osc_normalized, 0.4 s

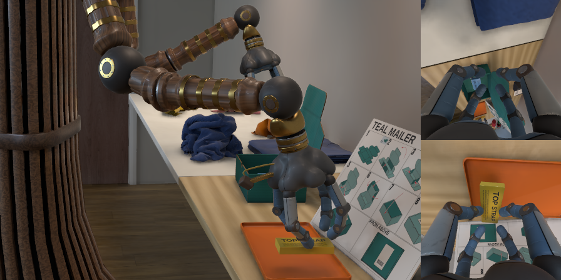R 698 -598 886, 30 8 -95, 46 86 21, 50, tips 0 -36 178, 36 3 177, 0 33 176, -33 0 177. L 581 211 1022, 32 -19 -93, 57 82 2, 40, tips 0 30 179, 30 0 178, 0 -30 178, -29 0 179. Base. Camera 615 -1854 1323, -10 97 -20, 99 11 3

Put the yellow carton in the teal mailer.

[0.000, -0.004, 0.031, 0.000, 0.000, 0.000, 0.51, 0.000, 0.000, 0.000, 0.000, 0.000, 0.000, 0.000, 0.000, 0.000, 0.000, 0.000, 0.000, 0.000, 0.000, 0.000, 0.000, 0.000, 0.000, 0.59, 0.000, 0.000, 0.000, 0.000, 0.000, 0.000, 0.000, 0.000, 0.000, 0.000, 0.000, 0.000, 0.000, 0.000, 0.000]
